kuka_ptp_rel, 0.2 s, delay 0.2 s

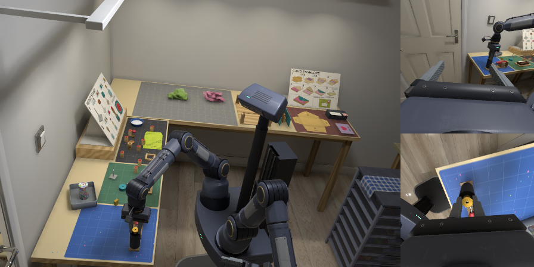R joints -36 56 5 60 -20 77 157, 500 111 110, 0 0 -100, 94 -35 0, 24. L joints 94 4 3 106 67 109 42, 254 475 257, 88 -47 -7, -48 -88 -4, 110. Torso joints 416. Base. Camera 637 1183 1285, -27 -81 -53, -96 24 12

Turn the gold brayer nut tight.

R: PTP_REL {A1 -0.10, A2 0.13, A3 -0.12, A4 -0.28, A5 -0.07, A6 0.23, A7 0.36}
R: GRIP(37.1)
